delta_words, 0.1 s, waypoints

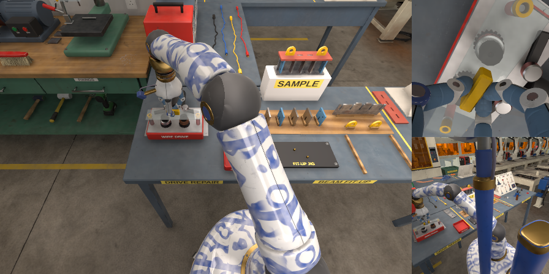R -121 540 519, 0 100 1, 0 -1 100, 6, tips 0 -16 145, 5 7 143, -5 7 143. Base. Camera 1521, 0 81 59, 100 0 0

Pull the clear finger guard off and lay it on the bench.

R right 1 up 10 near 1 tipaway 0 open 41t500538470i463475453m537475452 B500500500
